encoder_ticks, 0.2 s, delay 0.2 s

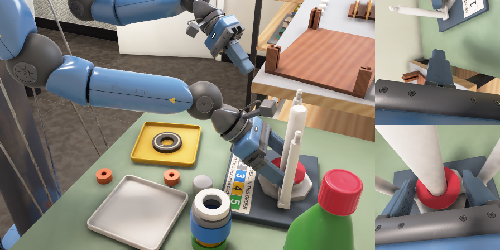R joints -15 15 67 -21 -31 -153, 679 -97 909, 80 3 -60, 3 -100 -1, 83. L joints -1 -5 109 31 -57 53, 555 108 1020, 69 -45 -56, -47 30 -83, 0. Torso joints 806. Base. Camera 644 -693 1418, -23 78 -58, 96 28 -1
1876,2214,2808,1810,1697,304,83,2032,1987,3293,2402,1403,2651,0,806,0,0,2048

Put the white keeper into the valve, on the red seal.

1863,2140,2931,1815,1646,301,83,2031,1984,3297,2401,1403,2652,0,806,0,0,2048
